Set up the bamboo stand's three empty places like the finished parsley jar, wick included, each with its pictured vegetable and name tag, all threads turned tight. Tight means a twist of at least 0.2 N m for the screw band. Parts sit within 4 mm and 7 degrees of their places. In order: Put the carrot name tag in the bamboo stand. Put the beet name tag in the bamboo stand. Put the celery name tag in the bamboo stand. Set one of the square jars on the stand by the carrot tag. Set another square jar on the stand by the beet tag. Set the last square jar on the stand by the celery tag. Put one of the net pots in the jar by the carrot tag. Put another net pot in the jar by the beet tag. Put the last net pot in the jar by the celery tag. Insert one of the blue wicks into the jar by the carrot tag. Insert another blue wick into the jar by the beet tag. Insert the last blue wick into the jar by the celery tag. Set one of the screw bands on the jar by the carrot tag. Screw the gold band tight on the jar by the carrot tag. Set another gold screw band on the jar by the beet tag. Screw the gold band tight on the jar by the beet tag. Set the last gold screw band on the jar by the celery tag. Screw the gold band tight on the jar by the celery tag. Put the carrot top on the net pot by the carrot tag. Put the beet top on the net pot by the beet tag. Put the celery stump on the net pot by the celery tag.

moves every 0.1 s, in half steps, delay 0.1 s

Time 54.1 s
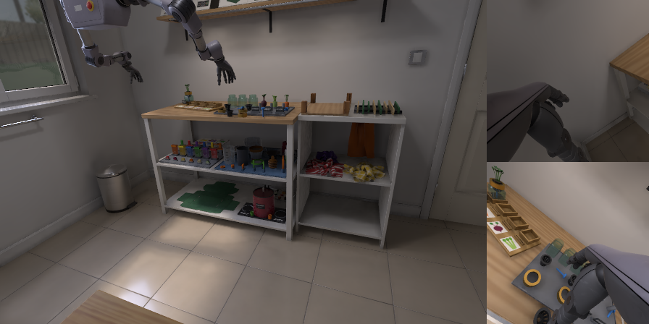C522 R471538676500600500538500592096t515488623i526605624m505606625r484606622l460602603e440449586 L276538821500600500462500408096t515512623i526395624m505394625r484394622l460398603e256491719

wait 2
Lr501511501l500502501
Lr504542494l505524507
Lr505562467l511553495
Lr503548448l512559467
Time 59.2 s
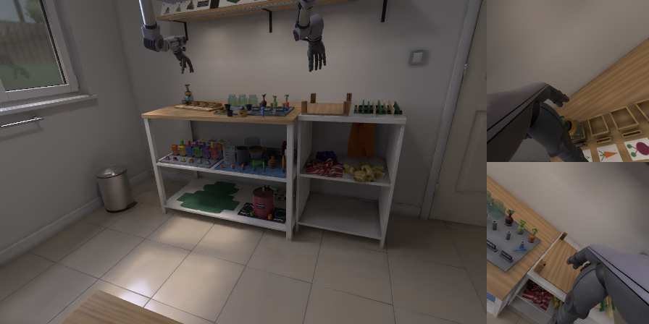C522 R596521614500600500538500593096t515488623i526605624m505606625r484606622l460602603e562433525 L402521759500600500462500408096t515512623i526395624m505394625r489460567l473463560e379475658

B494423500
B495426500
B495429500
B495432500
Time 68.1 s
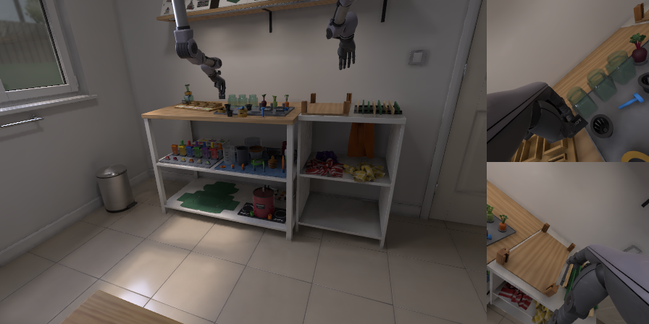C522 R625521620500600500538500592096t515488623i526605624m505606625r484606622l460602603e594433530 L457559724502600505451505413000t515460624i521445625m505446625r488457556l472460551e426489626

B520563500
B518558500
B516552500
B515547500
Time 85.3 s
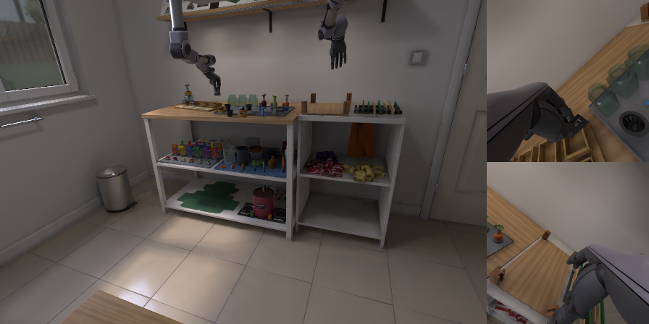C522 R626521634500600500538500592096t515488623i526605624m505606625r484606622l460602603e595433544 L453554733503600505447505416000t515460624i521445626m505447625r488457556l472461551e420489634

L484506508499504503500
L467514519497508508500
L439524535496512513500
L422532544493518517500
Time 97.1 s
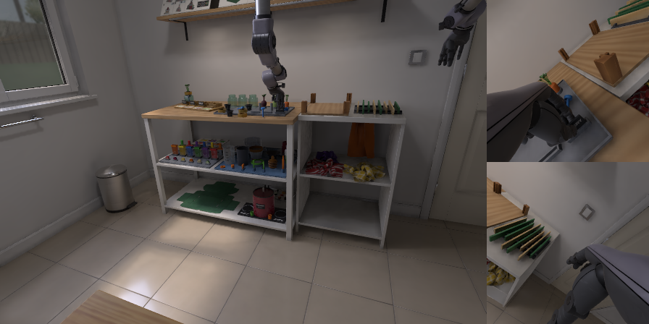C522 R729521567500600500538500592096t515488623i526605624m505606625r484606622l460602603e698433476 L556577657503600506450506414004t515464624i521445626m505445626r489460566l473462559e528489567

Lt500498499i500503499m500501499
Lt501493497i500504498m500502499r500499498l500500499
Lt501487495i499507497m500504497r500500497l500500497
L500498500t501486495i499508497r500500497
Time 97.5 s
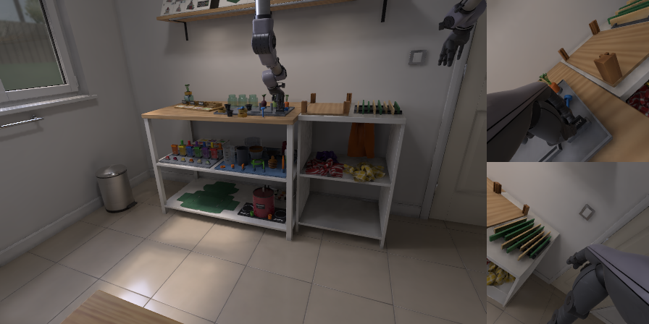C522 R729521567500600500538500592096t515488623i526605624m505606625r484606622l460602603e698433476 L556577657503600505450506414000t515463624i521447625m505448624r489460565l473462558e528489567

L498482501m500505498r500500497l500500498
L497462499m500504498r500500497l500500498
L495448498500498500500r500500497l500500498
L491442496498496501500r500500497l500500498
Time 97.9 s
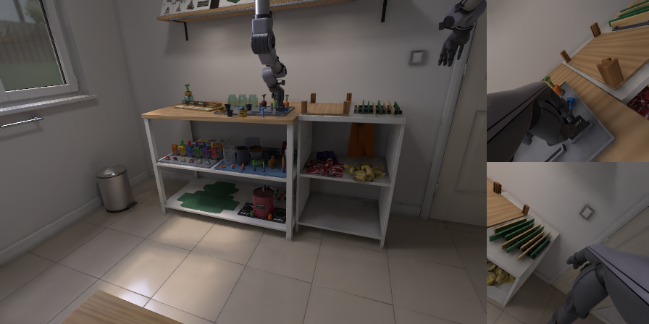C522 R729521567500600500538500592096t515488623i526605624m505606625r484606622l460602603e698433476 L555572657503600506450506414000t515462624i521447625m505448624r489460561l473462555e527489565

L478442493498490501500
L465444489500486500500t502488496m500505498r500499497l500499498
L461454486500486500500
L468466489500490500500
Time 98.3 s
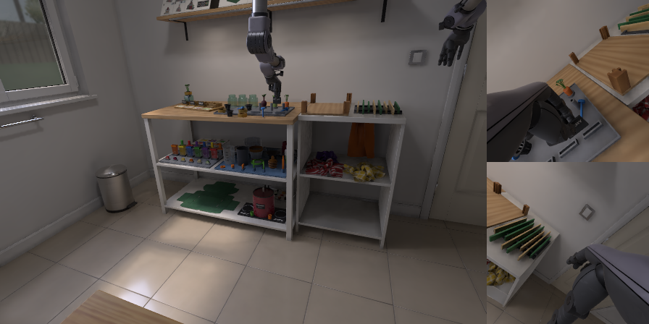C522 R729521567500600500538500593096t515488623i526605624m505606625r484606622l460602603e698433477 L549559655502600505458506410000t515462624i521447625m505448624r488459557l473462553e520488556

L481480494500494500500r500499499l500499499
L492492497
hold
Lr500499499l500499499
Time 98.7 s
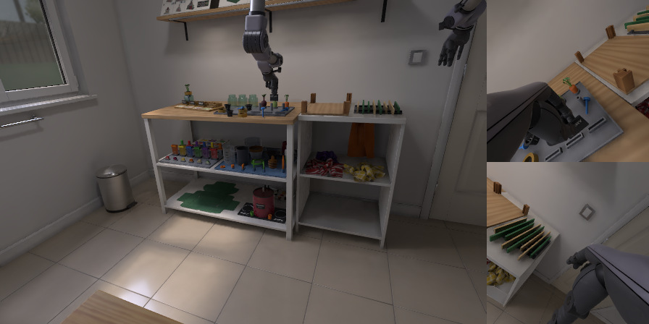C522 R729521567500600500538500593096t515488623i526605624m505606625r484606622l460602603e698433476 L547557654502600505460506408000t515462624i521447625m505448624r488458556l472461552e518488554

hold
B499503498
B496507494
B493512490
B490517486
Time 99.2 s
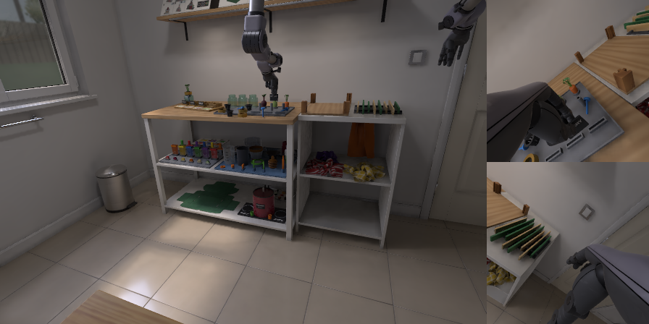C522 R728521565500600500539500592096t515488623i526605624m505606625r484606622l460602603e697433476 L546557654502600505459506409000t515462624i521447625m505448624r488457555l472460551e517488555

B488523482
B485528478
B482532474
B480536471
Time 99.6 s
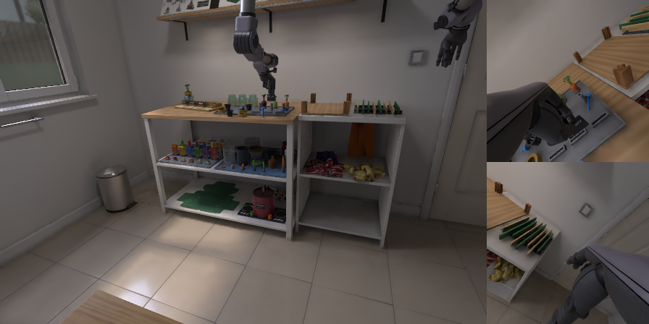C522 R718521555500600500544500590096t515488623i526605624m505606625r484606622l460602603e684433469 L541557655502600505454505411000t515462624i521447625m505448624r488457555l472460551e508488557

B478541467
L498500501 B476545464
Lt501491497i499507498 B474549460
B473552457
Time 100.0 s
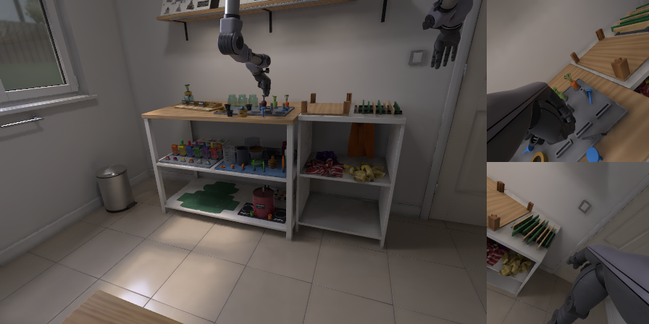C522 R696521537500600500554500584096t515488623i526605624m505606625r484606622l460602603e650433454 L533557656503600505444505417000t515458623i521449625m505451623r488457555l472460551e487488563

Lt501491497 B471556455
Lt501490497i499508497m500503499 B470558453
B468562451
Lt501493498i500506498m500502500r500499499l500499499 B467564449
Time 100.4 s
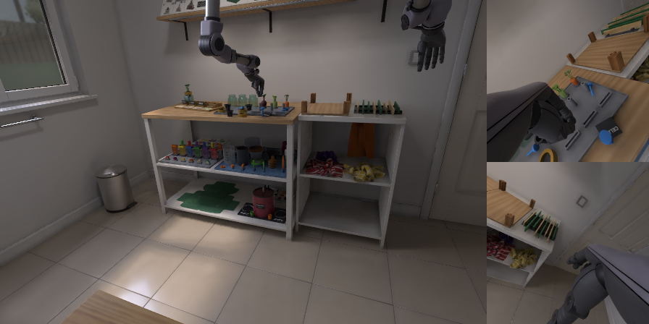C522 R669521519500600500565500576096t515488623i526605624m505606625r484606622l460602603e612433443 L522557659503600504434505425000t515458623i521449625m505451624r488457555l472460551e464488573

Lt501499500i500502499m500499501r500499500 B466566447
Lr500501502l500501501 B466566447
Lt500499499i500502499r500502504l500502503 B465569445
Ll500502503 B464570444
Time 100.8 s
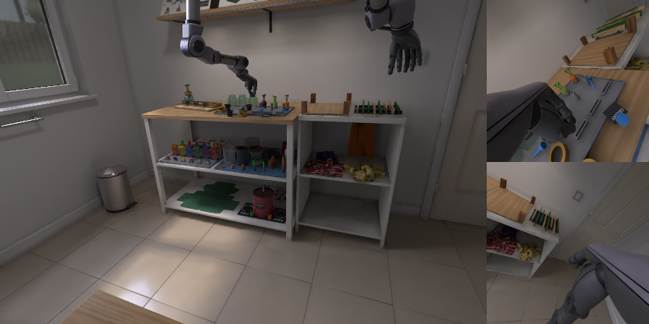C522 R639521505500600500574500567096t515488623i526605624m505606625r484606622l460602603e578433438 L513557663504600504424506435000t515459624i521449625m505450625r488457556l472460551e447488584

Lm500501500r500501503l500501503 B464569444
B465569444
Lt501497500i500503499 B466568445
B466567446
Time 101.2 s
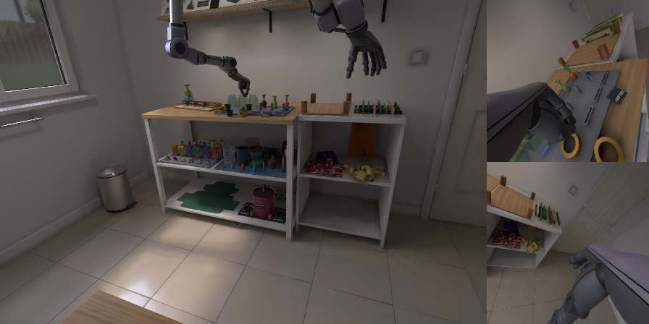C522 R596522493500600500585500552096t515488623i526605624m505606625r484606622l460602603e518433438 L501557671504600503414505450000t515460623i521449625m505451625r488459560l473461554e419488607

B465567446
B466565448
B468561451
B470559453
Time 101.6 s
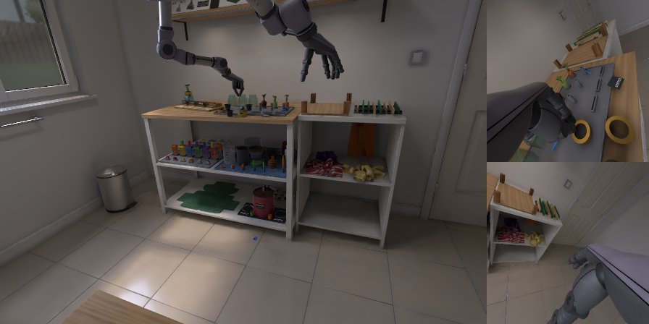C522 R563522489500600500592500540096t515488623i526605624m505606625r484606622l460602603e484433444 L492557678505600503408505462000t515459624i521449625m505451625r488459560l473461554e405488624

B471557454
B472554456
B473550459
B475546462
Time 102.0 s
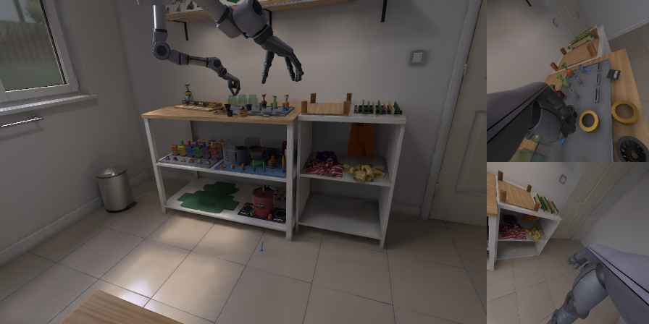C522 R528521489500600500596500526096t515488623i526605624m505606625r484606622l460602603e438433459 L486557687505600502403505476000t515459624i521449625m505451625r488459560l473461554e389488649

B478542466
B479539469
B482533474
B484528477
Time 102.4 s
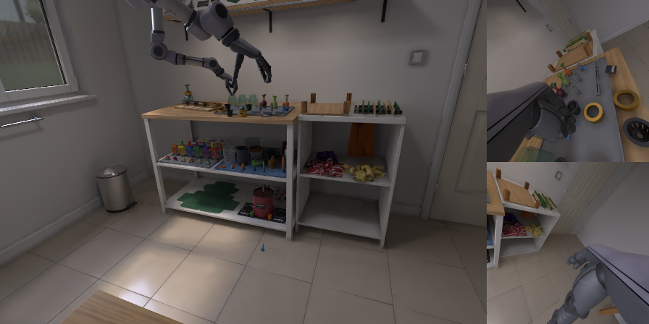C522 R508522492500600500598500519096t515488623i526605624m505606625r484606622l460602603e418433468 L482557693505600502402505484000t515459624i521449625m505451625r488459560l473461554e383488661

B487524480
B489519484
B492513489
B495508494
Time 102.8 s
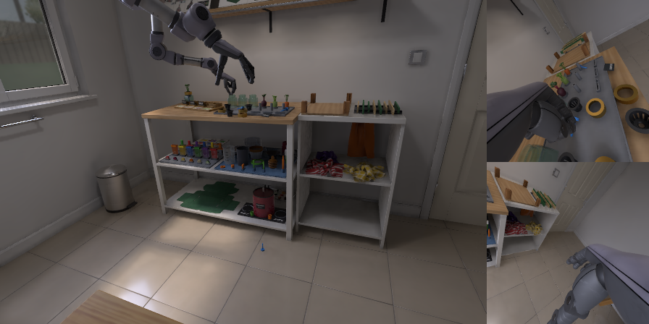C522 R495522495500600500599500513096t515488623i526605624m505606625r484606622l460602603e402433476 L480557697505600501401505489000t515459624i521449625m505451625r488459560l473461554e379488671

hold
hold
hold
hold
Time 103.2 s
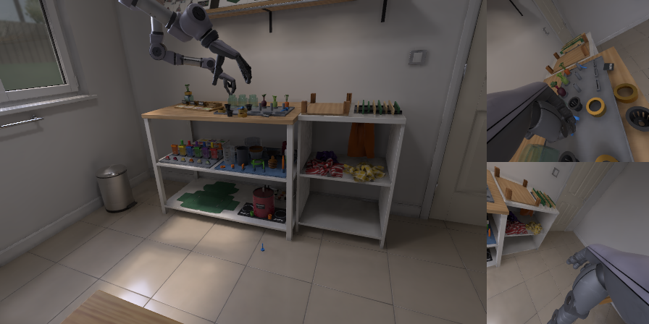C522 R493521495500600500599500513096t515488623i526605624m505606625r484606622l460602603e400433477 L480557697505600501401506490000t515459624i521449625m505451625r488459560l473461554e378488673

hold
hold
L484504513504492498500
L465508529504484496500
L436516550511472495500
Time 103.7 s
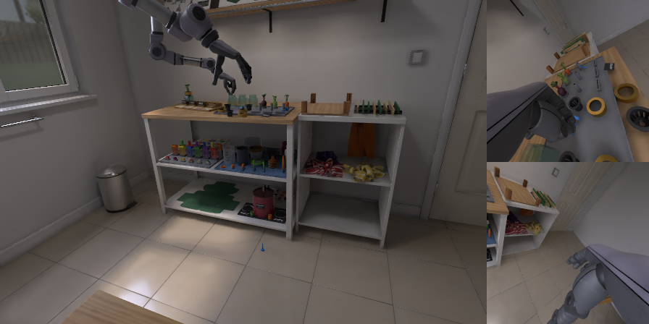C522 R493521495500600500599500513096t515488623i526605624m505606625r484606622l460602603e400433477 L479557698506600502401506488000t515459624i521449625m505451625r488459560l473461554e377488673

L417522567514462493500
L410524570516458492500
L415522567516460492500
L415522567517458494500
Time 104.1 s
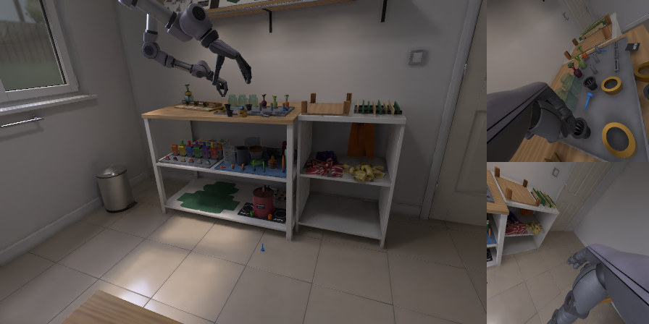C522 R493521495500600500599500513096t515488623i526605624m505606625r484606622l460602603e400433477 L461561712509599514408514462000t515459624i521449625m505451625r488459560l473461554e363483678

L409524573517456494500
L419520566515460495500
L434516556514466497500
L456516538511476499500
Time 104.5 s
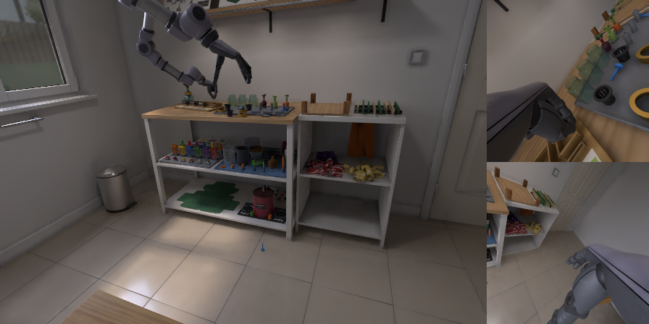C522 R493521495500600500599500513096t515488623i526605624m505606625r484606622l460602603e400433477 L445565725507596526421521442000t515459624i521449625m505451625r488459560l473461554e357480684

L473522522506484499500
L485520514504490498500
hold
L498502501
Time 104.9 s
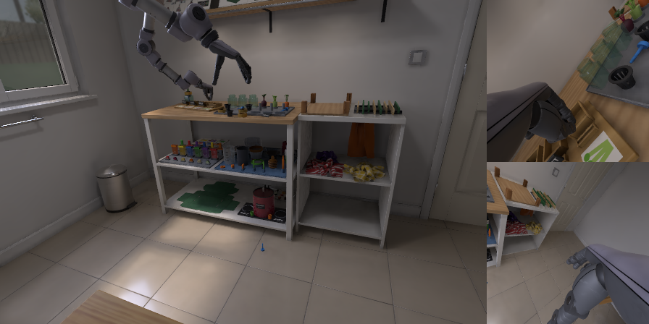C522 R493521495500600500599500513096t515488623i526605624m505606625r484606622l460602603e400433477 L439569731504595531430525433000t515459624i521449625m505451625r488459560l473461554e357480685

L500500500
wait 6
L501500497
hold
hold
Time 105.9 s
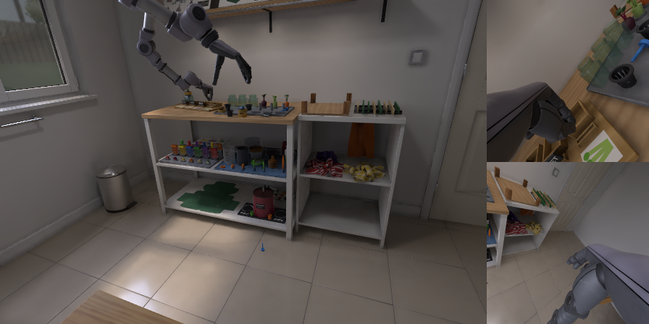C522 R493521495500600500599500513096t515488623i526605624m505606625r484606622l460602603e400433477 L438569731504595532430525433000t515459624i521449625m505451625r488459560l473461554e358480685

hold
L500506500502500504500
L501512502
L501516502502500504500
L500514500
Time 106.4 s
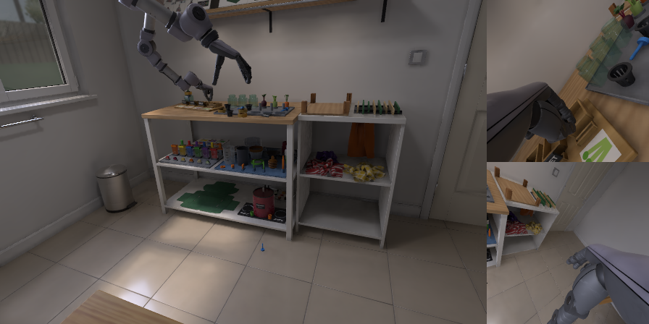C522 R493521495500600500599500513096t515488623i526605624m505606625r484606622l460602603e400433477 L438571731502595532430525433000t515459624i521449625m505451625r488459560l473461554e359481685

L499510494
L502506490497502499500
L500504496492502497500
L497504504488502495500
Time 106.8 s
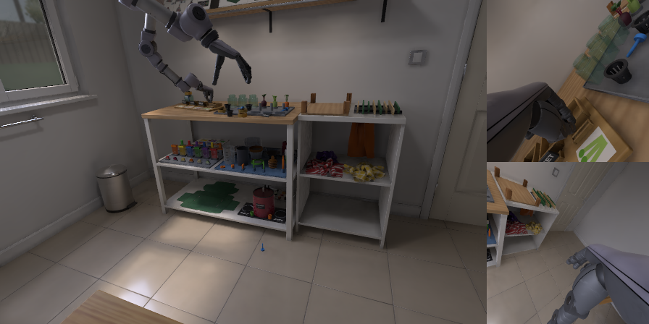C522 R493521495500600500599500513096t515488623i526605624m505606625r484606622l460602603e400433477 L439573730502595532429524434000t515459624i521449625m505451625r488459560l473461554e360481684

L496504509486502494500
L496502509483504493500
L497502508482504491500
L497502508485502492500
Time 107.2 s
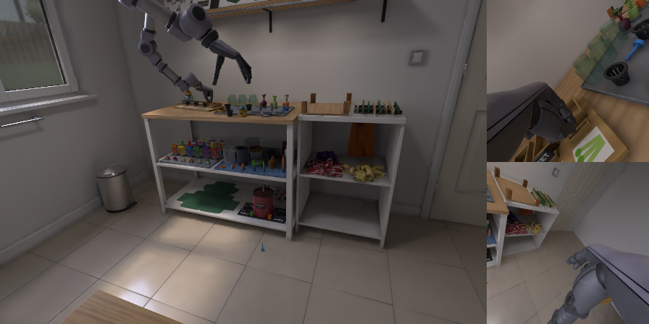C522 R493521495500600500599500513096t515488623i526605624m505606625r484606622l460602603e400433477 L438574731506597523429520433000t515459624i521449625m505451625r488459560l473461554e358480688

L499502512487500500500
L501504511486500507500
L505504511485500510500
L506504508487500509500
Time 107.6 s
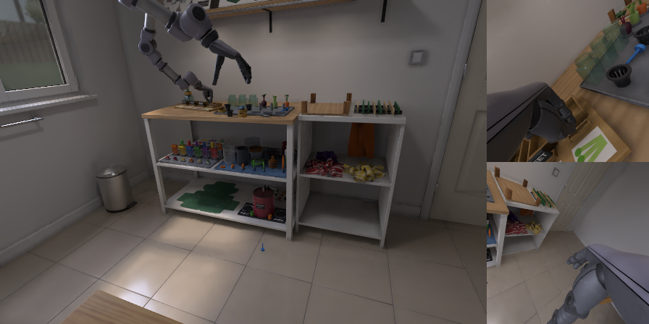C522 R493521495500600500599500513096t515488623i526605624m505606625r484606622l460602603e400433477 L438574733507599512429514431000t515459624i521449625m505451625r488459560l473461554e358479691

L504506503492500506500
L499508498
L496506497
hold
